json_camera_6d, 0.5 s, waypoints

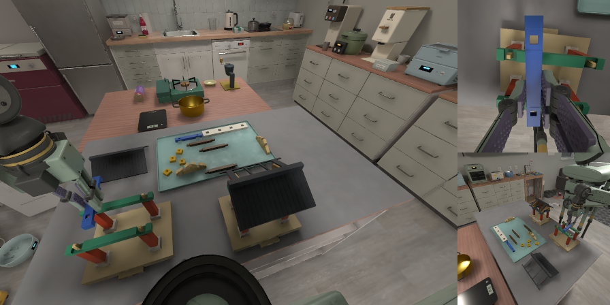R -311 108 362, 1 71 70, 92 -27 27, 17. Base. Camera 1335, 0 -72 -70
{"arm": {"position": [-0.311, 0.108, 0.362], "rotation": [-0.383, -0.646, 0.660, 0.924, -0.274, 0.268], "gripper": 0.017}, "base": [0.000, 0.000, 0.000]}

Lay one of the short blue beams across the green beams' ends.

{"arm": {"position": [-0.340, 0.154, 0.349], "rotation": [-0.286, -0.665, 0.690, 0.958, -0.206, 0.199], "gripper": 0.009}, "base": [0.000, 0.000, 0.000]}
